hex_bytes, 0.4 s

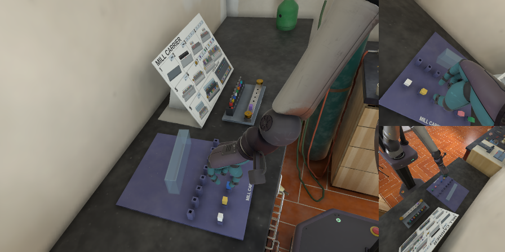R 17 571 391, 0 100 1, -95 0 32, 11, tips 15 28 124, 15 65 126, 6 43 74, -10 40 66, -21 39 60. Base. Camera 673, -9 68 73, 99 13 0

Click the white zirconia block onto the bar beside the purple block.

9B28049327FE7F07D7E4D800800800800800800800800800800800800800800800800800800
